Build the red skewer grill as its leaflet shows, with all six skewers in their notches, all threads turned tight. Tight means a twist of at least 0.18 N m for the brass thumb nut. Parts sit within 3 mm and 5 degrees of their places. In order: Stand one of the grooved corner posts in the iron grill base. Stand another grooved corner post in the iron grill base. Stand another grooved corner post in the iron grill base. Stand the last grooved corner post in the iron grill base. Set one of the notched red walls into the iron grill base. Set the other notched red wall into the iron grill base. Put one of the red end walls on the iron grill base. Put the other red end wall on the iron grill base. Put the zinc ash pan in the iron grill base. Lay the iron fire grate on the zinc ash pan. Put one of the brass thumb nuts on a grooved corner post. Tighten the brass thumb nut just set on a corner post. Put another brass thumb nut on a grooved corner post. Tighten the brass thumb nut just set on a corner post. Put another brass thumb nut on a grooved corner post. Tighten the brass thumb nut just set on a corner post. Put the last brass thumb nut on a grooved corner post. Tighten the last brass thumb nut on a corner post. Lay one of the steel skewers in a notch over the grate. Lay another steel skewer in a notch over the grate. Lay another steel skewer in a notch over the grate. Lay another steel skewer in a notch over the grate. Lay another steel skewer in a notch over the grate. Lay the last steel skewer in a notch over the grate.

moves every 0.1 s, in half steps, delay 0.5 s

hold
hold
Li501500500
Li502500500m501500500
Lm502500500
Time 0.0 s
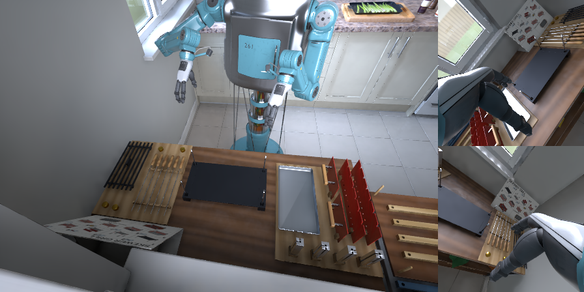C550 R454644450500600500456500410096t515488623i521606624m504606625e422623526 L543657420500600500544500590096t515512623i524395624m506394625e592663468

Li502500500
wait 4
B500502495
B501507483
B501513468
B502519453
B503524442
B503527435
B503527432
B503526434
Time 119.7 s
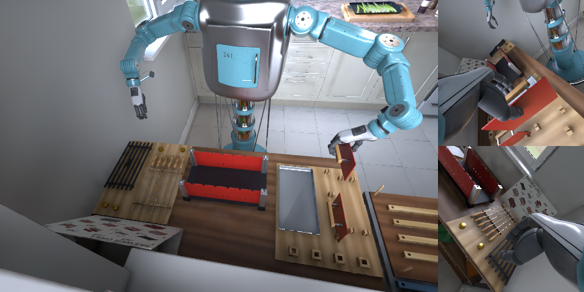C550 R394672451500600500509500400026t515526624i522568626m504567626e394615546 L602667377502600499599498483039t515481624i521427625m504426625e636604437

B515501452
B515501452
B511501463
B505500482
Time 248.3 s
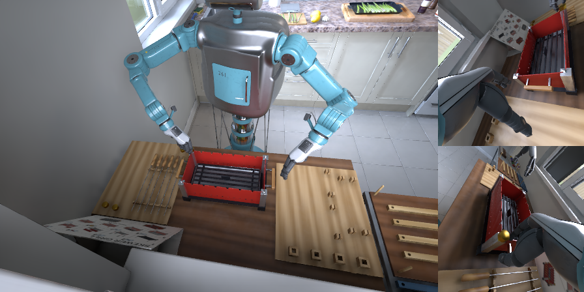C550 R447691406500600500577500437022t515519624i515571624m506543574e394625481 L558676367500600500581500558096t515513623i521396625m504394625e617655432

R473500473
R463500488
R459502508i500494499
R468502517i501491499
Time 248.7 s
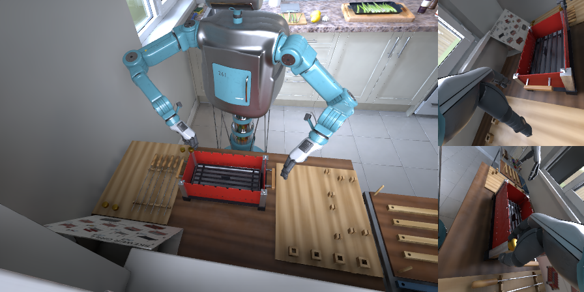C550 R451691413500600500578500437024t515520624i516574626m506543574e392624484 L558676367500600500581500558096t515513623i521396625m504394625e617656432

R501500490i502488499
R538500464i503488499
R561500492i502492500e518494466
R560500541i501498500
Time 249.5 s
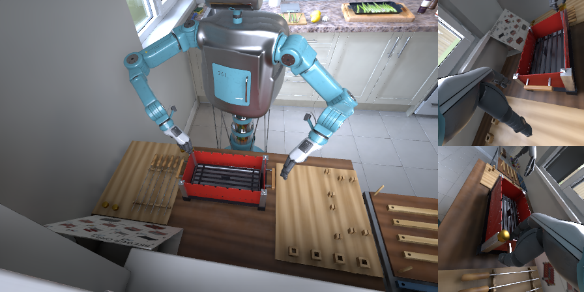C550 R445691406500600500577500436023t515519624i515572625m506543574e394625481 L558676367500600500581500558096t515513623i521396625m504394625e617656432

R471502473
R463502488i499496499
R459502508i499494499
R470500519i500490499
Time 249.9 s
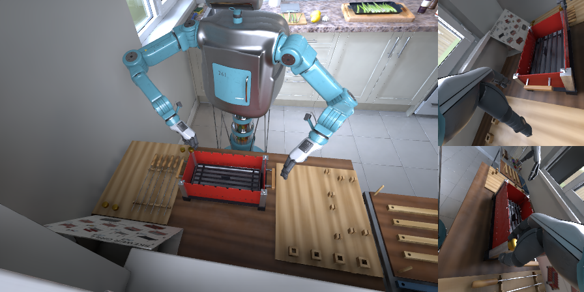C550 R451691413500600500578500437024t515520624i516574626m506543574e392623483 L558676367500600500581500558096t515513623i521396625m504394625e617655432

R511500495i502487499
R552502467i503487499e528498449
R552500469i502491499
R526498487
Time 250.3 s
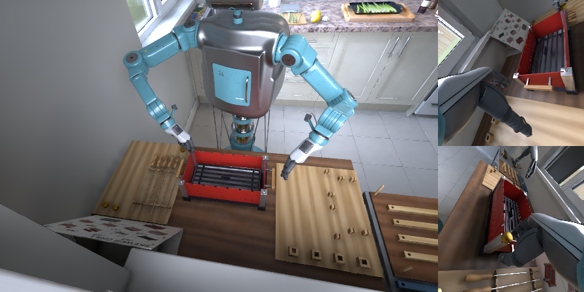C550 R445691409500600500578499437028t515520624i514582626m506543574e393624483 L558677367500600500581500558096t515513623i521396625m504394625e617656432

Ri500502501
Ri499505501
hold
R505500509500498500500i500503500
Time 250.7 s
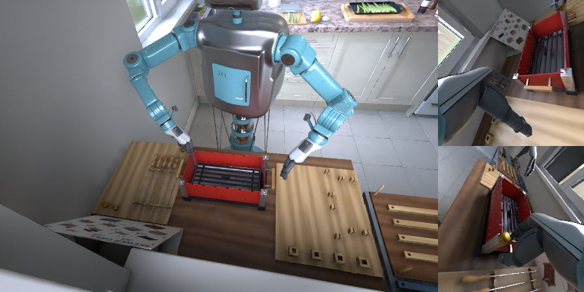C550 R448691406500600500577500437023t515519624i515571625m506543574e394624481 L558676367500600500581500558096t515513623i521396625m504394625e617655432

R518500536500492500500
R523500553500488500500
R498500536500486500500
R475502507500484500500
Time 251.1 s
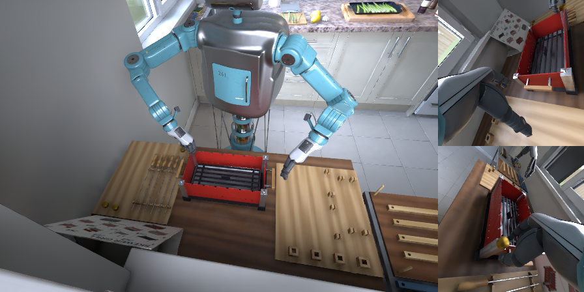C550 R450691405500600500577500437023t515520624i515571625m506543574e395624478 L558676367500600500581500558096t515513623i521396625m504394625e617655432

R474502481500484500500
R481500470500484500500
R473500469500484500500i499498500
R464500480500484500500i499495500
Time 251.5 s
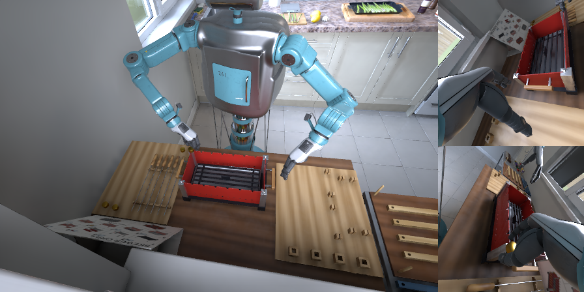C550 R453691412500600500581500442024t515520624i515574625m506543574e394624481 L558676367500600500581500558096t515513623i521396625m504394625e617655432

R458500498500486502500i499493500
R472500503500486502500i500490499
R514502483502484502500i501487499e521500468
R551502471502484500500t500504500i502501500e536500447
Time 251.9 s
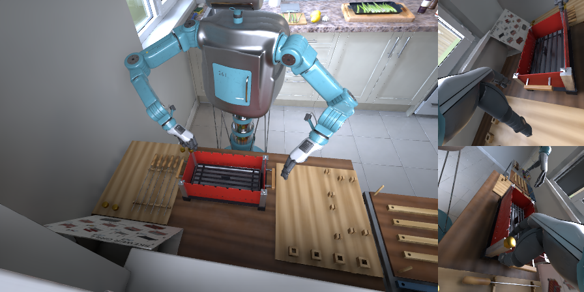C550 R448691409500600500588499452026t515520624i516579626m506543574e394625481 L558676367500600500581500558096t515513623i521396625m504394625e617655432

R555500496i501510500
R534498524t500504500i501511500
R514498524t500504500
Rt500504500
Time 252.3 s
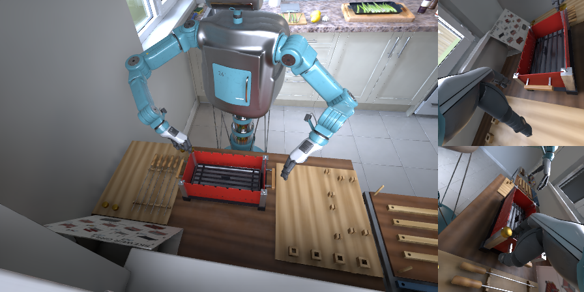C550 R442690407500600499592499461027t515519624i513579626m506543574e395627479 L558676367500600500581500558096t515513623i521396625m504394625e617655432

Rt500504500
R500500500t500504500
Rt500503499i500495500
Rt501513496i501484499m500500498
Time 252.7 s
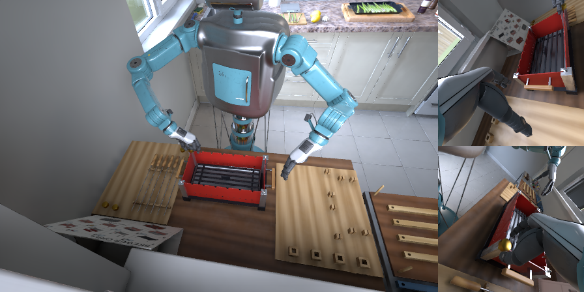C550 R451691406500600500594500467026t515523624i515584625m506543574e399626474 L558677367500600500581500558096t515513623i521396625m504394625e617656432

Rt502524492i502474496m500500497
Rt503529488i503472493m500500497
Rt503526489i502482495m500500497
Rt503531488i502478493m500500497
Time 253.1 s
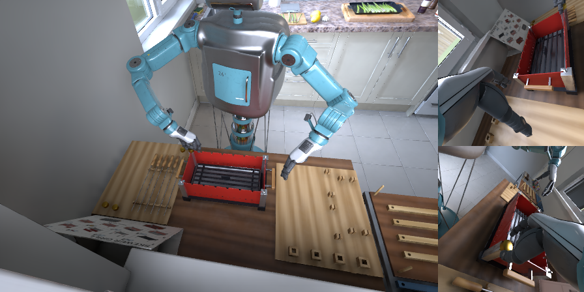C550 R452690407500600500594500467023t515526625i515585625m506543574e398626475 L558676367500600500581500558096t515513623i521396625m504394625e617656432

Rm500500497
Rm500500497
Rm500500497
Ri504478493m500500497
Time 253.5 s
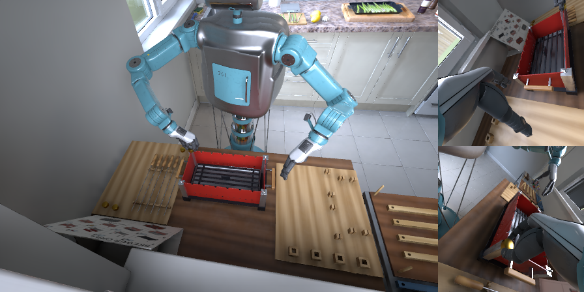C550 R451691408500600500594500467009t516532623i517569624m506543571e398626475 L558676367500600500581500558096t515513623i521396625m504394625e617656432

hold
Rm500501498
hold
hold
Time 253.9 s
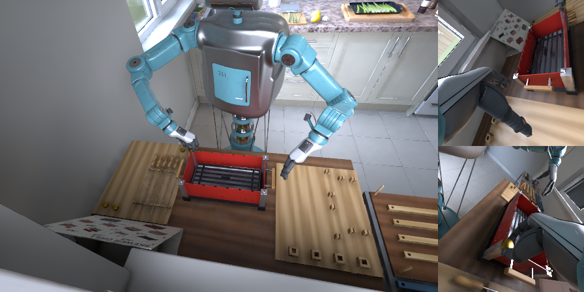C550 R451691408500600500594500467009t516532624i515568624m506544567e398626475 L558676367500600500581500558096t515513623i521396625m504394625e617656432

hold
hold
hold
hold
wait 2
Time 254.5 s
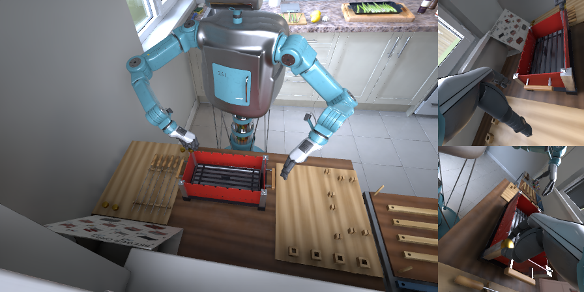C550 R451691408500600500594500467009t516532624i517568624m506545563e398626475 L558676367500600500581500558096t515513623i521396625m504394625e617656432

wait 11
Rt504531487m500501499
hold
hold
hold
R502500500500500500500
hold
R502500498
hold
R500500500
hold
hold
hold
hold
R500500500
hold
hold
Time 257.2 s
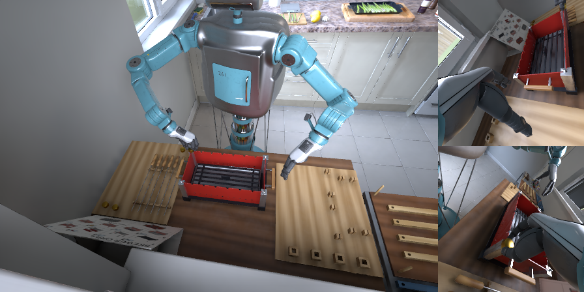C550 R451691408500600500594500467009t516534624i517569625m506546563e398626476 L558676367500600500581500558096t515513623i521396625m504394625e617656432

hold
Rt503519493i501484496
Rt501505499i500496500
Rt500499500i500501500
Rt500499500i500501500
Rt500499500i500501500
Rt500498500i500502500
Rt500491500i500507500m500499503
Rt500485500i499508500m500499505
Rt500489500i499505500m500500506
Ri499501500m500500506
Ri499498500m500500505
Ri499497500m500499504
Rt500505500i499497500m500499503
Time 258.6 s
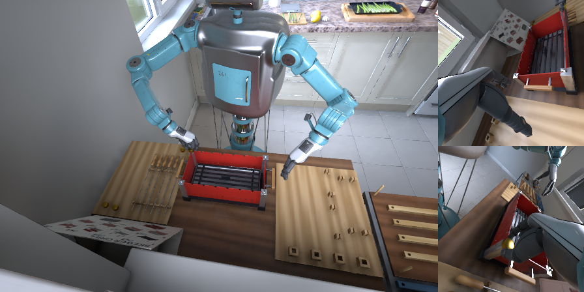C550 R451691408500600500594500467016t515529624i517574625m506545563e398626476 L558676367500600500581500558096t515513623i521396625m504394625e617656432

Rt500505500i500496500
Ri500496500
Rt500503500i500496500
Rt500503500i500496500
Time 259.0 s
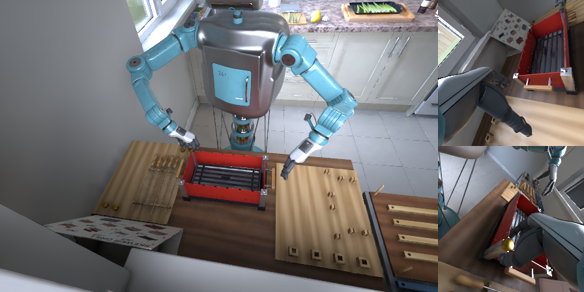C550 R450691408500600500594500467028t515519624i516579625m506545570e398626476 L558676367500600500581500558096t515513623i521396625m504394625e617656432

Rt500503500i500496500
Rt500503500i500501500
Rt500504500i500501500
hold
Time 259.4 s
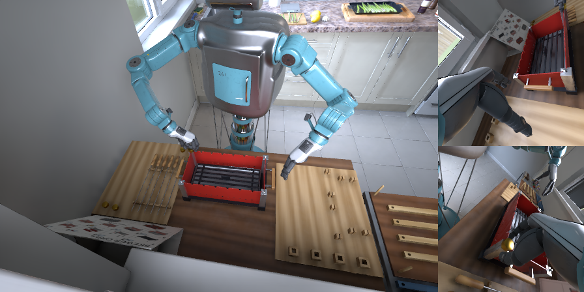C550 R450691408500600500594500467021t515523624i515574625m506543574e398626476 L558676367500600500581500558096t515513623i521396625m504394625e617656432

Rt500504500
Rt500504500
hold
Rt500503500
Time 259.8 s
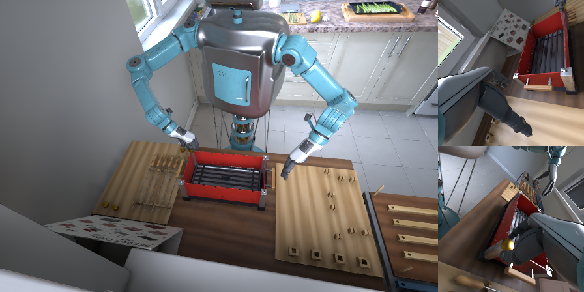C550 R451691408500600500594500467017t515526624i515572625m506543574e398626476 L558676367500600500581500558096t515513623i521396625m504394625e617656432

Rt500503500
Rt499500500i500499500
Rt500510497i501488498m500500498
Rt501516494i502482496m500500497
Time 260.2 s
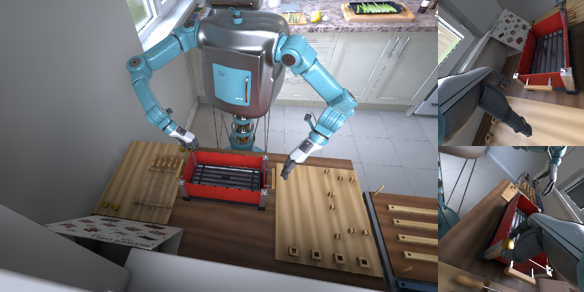C550 R450691408500600500594500467014t516529624i515573625m506544574e398626476 L558676367500600500581500558096t515513623i521396625m504394625e617656432

Rt501513496i501486497m500500497
Rt501514496i502486497m500500497
Rt501514495i502485496m500500497
Rt501515495m500500497
Rt501516495i501484496m500500497
Rm500500497
Rt501516494i502484496m500500497
Rt501517494i502483496m500500497
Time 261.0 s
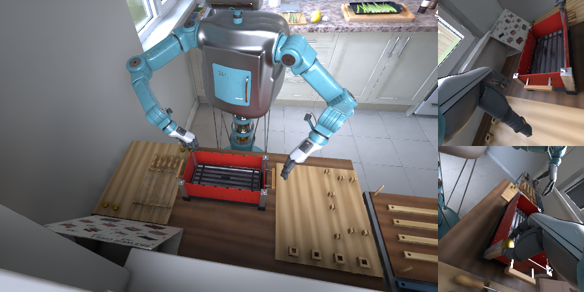C550 R450691408500600500594500467009t516533624i516571625m506544570e398627476 L558676367500600500581500558096t515513623i521396625m504394625e617656432

Rt501518494
Ri502481495m500501498
Rt502519493
R504498496500506500500i503480495m500501499
R513496493500520500500t501520492i503480494
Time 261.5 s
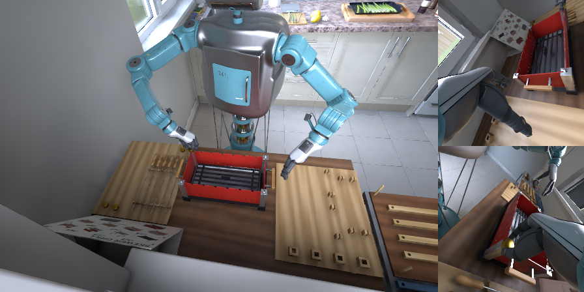C550 R451691408500600500594500467008t516534624i515570625m506544566e398627476 L558676367500600500581500558096t515513623i521396625m504394625e617656432

R517494490498532498500t501522491i503479493
R515494492498538498500t502528489i503478493
R511494493498540498500t503533486i503479492
R511494493498540500500t505536484i503478492
R509494493498540500500t506534486
